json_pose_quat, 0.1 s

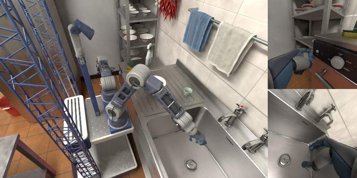R 587 -511 931, 4 -3 -100, 77 -64 5, 42, tips 12 12 104, 20 67 105, 5 67 105, -8 34 55. L 358 747 648, 74 -29 -60, -41 -91 -7, 0, tips 27 -65 80, 26 -94 99, 4 -34 54, -8 -31 49. Camera 111 -768 1725, 24 70 -68, 94 -33 -1
{"right": {"position": [0.587, -0.511, 0.931], "rotation": [0.024, 0.904, 0.426, 0.010], "gripper": 0.042, "thumb": [0.012, 0.012, 0.104], "index": [0.020, 0.067, 0.105], "middle": [0.005, 0.067, 0.105], "ring": [-0.008, 0.034, 0.055]}, "left": {"position": [0.358, 0.747, 0.648], "rotation": [0.063, 0.872, -0.203, 0.440], "gripper": 0.000, "thumb": [0.027, -0.065, 0.080], "index": [0.026, -0.094, 0.099], "middle": [0.004, -0.034, 0.054], "ring": [-0.008, -0.031, 0.049]}}

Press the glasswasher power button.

{"right": {"thumb": [0.013, 0.011, 0.104], "index": [0.020, 0.066, 0.105]}, "left": {"position": [0.332, 0.726, 0.669], "rotation": [0.089, 0.860, -0.252, 0.436], "thumb": [0.027, -0.066, 0.080], "index": [0.024, -0.091, 0.102], "ring": [-0.008, -0.032, 0.049]}}
